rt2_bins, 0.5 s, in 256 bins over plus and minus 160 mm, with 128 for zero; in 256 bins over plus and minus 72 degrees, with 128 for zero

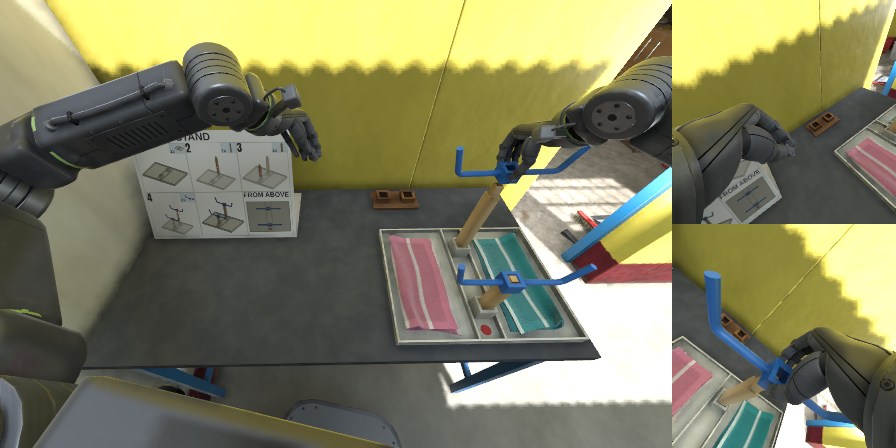R 588 -242 300, 2 -1 -100, 97 22 2, 29, tips 13 17 105, 18 58 106, 3 59 105, -10 58 102, -23 55 92. L 523 131 327, 1 -43 -90, -100 -2 0, 0, tips 13 -37 105, 18 -45 106, 4 -42 105, -11 -42 102, -23 -44 92. Base. Camera 130 14 609, 63 12 -77, 19 -98 0

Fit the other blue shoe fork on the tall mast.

0 128 128 111 128 129 128 211 128 128 128 128 128 128 128 128 128 128 129 129 128 128 128 128 128 128 128 128 128 255 128 128 128 128 128 128 128 128 128 128 128 128 128 128 128 128 128 128
